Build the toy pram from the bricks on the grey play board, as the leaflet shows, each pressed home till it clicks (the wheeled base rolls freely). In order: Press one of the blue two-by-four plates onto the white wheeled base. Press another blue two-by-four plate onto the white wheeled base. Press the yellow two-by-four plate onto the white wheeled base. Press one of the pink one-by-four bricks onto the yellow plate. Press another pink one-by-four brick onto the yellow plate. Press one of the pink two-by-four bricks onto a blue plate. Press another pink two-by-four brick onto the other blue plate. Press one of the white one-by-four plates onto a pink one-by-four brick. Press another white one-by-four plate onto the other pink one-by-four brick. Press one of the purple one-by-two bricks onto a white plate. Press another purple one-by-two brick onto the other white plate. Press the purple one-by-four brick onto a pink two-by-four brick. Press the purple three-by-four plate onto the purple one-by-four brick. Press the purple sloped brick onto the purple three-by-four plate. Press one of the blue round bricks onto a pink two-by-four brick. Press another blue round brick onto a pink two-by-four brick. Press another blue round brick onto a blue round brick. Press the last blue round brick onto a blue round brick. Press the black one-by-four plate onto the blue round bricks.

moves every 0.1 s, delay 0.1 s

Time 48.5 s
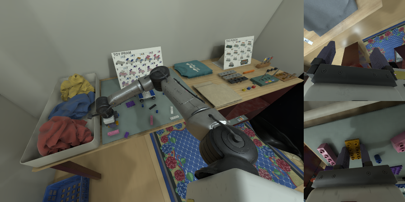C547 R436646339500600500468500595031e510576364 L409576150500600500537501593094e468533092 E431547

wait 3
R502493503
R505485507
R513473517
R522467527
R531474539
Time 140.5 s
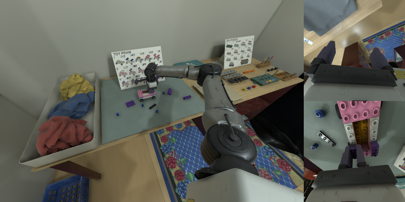C547 R499629395500600500470500596015e574573365 L411574146500600500537501593094e470531089 E431547

hold
R500500500500500500510
R500500500500500500506
hold
hold
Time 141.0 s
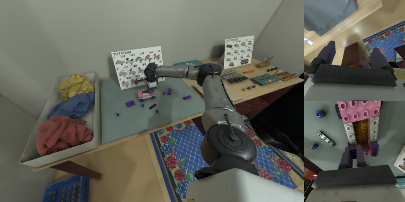C547 R499629395500600500470500596022e574573365 L411574146500600500537501593094e470531089 E431547

hold
hold
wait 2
R500493500
R501486500
R501483500
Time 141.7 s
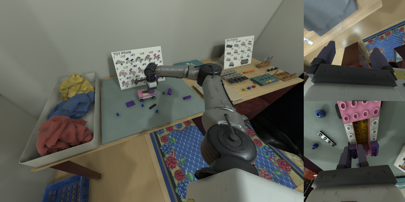C547 R499628395500600500470500596021e575573365 L411574146500600499537501593094e470531089 E431547

R503486500500501500540
R512491499500507500540
R525497498500515500540
R543500498500524500540
R556501497500532500540
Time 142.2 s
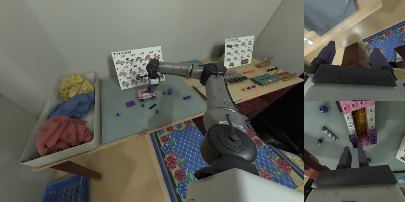C547 R506623395500600500485500599022e584571362 L411574146500600500537501593094e470531089 E431547

R564501496499537500540
R566500496499538500540e552497471
R567500497500539500500
R566503496500539500500
R566511496499538499500
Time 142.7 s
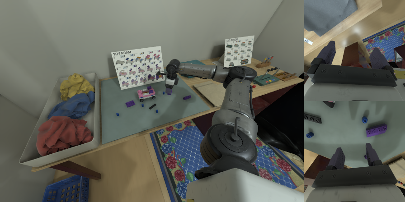C547 R540623393500600501550500587067e610568346 L411574146500600500537500593094e470531089 E431547

R565520497499538500500e535496466
R559529497500534500500e529503470
R550532497500529500500
R533525497500519499500
R518515499500510499500
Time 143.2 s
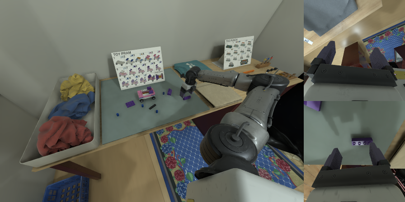C547 R568637395500600500591501542076e621570336 L409576149500600500537501593094e468533092 E431547

R506505501500504500500
hold
hold
hold
hold
R500505500
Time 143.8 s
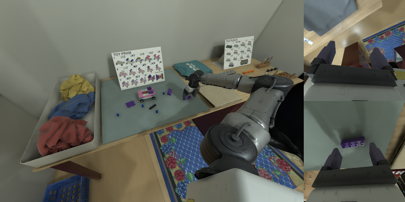C547 R571640395500600500593500537076e622570335 L409576150500600500537501593094e468533092 E431547

R499509500
R499512500
R499512500
R500509500
R500506500
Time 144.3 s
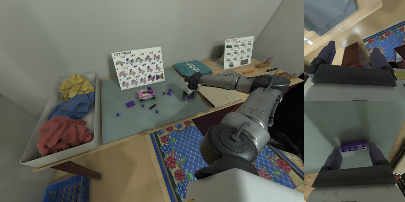C547 R571645395500600499593500537076e621571337 L409576150500600500537501593094e468533092 E431547

R500503500
hold
hold
R500500500501500500478
hold
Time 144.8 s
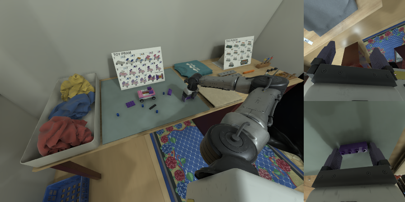C547 R571646395500600500593500537076e621571337 L409576150500600500537501593094e468533092 E431547

R500500499500500500500
hold
R500500500
hold
hold
hold
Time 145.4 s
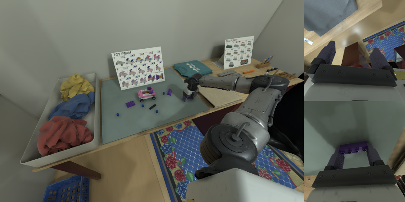C547 R571646394500600500593500537063e621571337 L409576150500600500537501593094e468533092 E431547

R497493501500498500500
R491484502500494500500
R477470504500486500500e494498507
R463460507500477500500e487500515
R449457510500468500500e478499524
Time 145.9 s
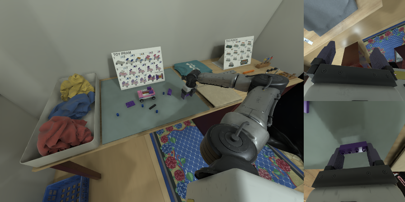C547 R562634396500600500584500554063e618570340 L410576149500600499537501593094e468533092 E431547

R442461512500463500500e468499532
R438475512500461500500e462503535
R437488512500460500500
R437497511500460500500
R438500512500460500500
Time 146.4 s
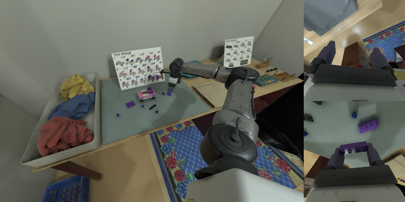C547 R530624402500600500529500596063e598571357 L409577149500600499537501593094e468533092 E431547

R440500512500461500500
R445501510500464500500
R458502507501473501500
R472503505501482501500
R487504503500491500500
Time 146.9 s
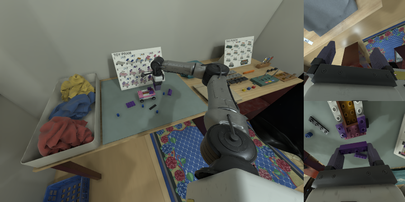C547 R506624407500600500474500596063e577573367 L409576150500600499537501593094e468533092 E431547

R495504501500496500500
hold
hold
hold
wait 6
R500503500
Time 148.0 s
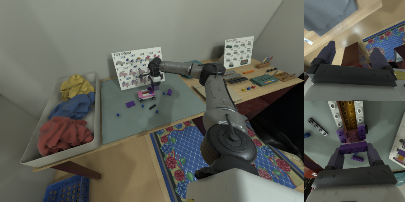C547 R504625407500600500470500595063e575573368 L409576150500600500537501593094e468533092 E431547

R500506500500500499500
R500506500
R500504500
R500505500
R500507500
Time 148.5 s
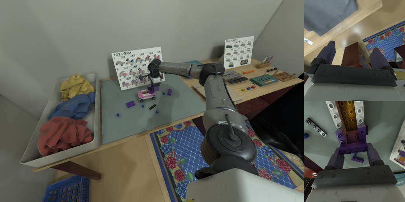C547 R504628407501600500470500595063e575574368 L409577150500600500537501593094e468533092 E431547

R500507500
R500507500
R500505500
R499504500
R500504500
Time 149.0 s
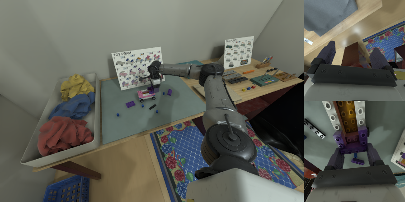C547 R504631407501600500470500595063e575574368 L409577150500600500537501593094e468533092 E431547

R500505500
R501507500
R501508500501500499500
hold
hold
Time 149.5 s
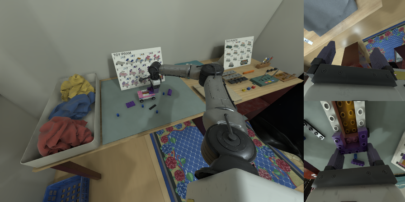C547 R504632407500600500470500595063e575574368 L409577150500600500537500593094e468533092 E431547

R501504500
R501502500
R501501500500500499500
R500500500
R500500500500500500500
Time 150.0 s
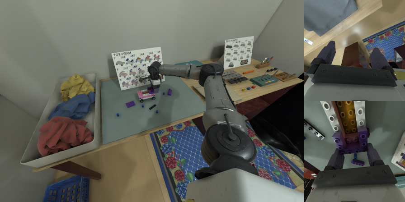C547 R504632407501600500470500595063e575574368 L409577150500600500537501593094e468533092 E431547

hold
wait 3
R500500500500500500510
R500500500500500500506
hold
hold
